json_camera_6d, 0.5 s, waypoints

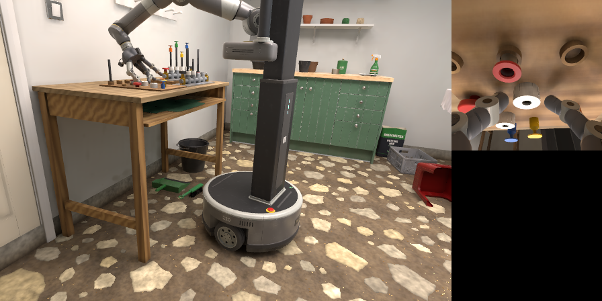R -441 -377 1438, 43 90 11, 43 -31 85, 49, tips 0 -37 176, 30 124 158, 0 35 178, -30 124 157. Base. Camera 999, 5 -95 -32
{"arm": {"position": [-0.441, -0.377, 1.438], "rotation": [-0.795, 0.314, 0.520, 0.431, -0.310, 0.847], "gripper": 0.049, "thumb": [0.000, -0.037, 0.176], "index": [0.030, 0.124, 0.158], "middle": [0.000, 0.035, 0.178], "ring": [-0.030, 0.124, 0.157]}, "base": [0.000, 0.000, 0.000]}

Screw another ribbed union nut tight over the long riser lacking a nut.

{"arm": {"position": [-0.441, -0.374, 1.439], "rotation": [-0.796, 0.312, 0.520, 0.432, -0.309, 0.847], "gripper": 0.039, "thumb": [0.000, -0.032, 0.176], "index": [0.030, 0.125, 0.157], "middle": [0.000, 0.030, 0.178], "ring": [-0.030, 0.124, 0.158]}, "base": [0.000, 0.000, 0.000]}
